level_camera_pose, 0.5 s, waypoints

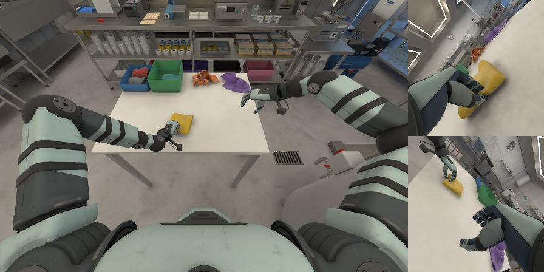R 208 448 454, -15 98 9, -84 -18 52, 50, tips 13 8 104, 18 70 105, 3 71 105, -11 71 102. L -144 592 438, 10 91 41, -20 43 -88, 9, tips 12 -27 105, 18 -48 107, 3 -49 106, -11 -47 103. Base. Head 0 56. Camera 1412, 0 83 56, 100 0 0
R552612363485598509416482552050t500500500i500500500m500500500r500500500 L464648359510591541480543412009t500500500i500500500m500500500r500500500 B500500500 E500500

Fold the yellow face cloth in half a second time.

Rt500499500i500501500m501500500r500500499 L464648359510590542480543412000t500494499i500509498m501506499r500508499
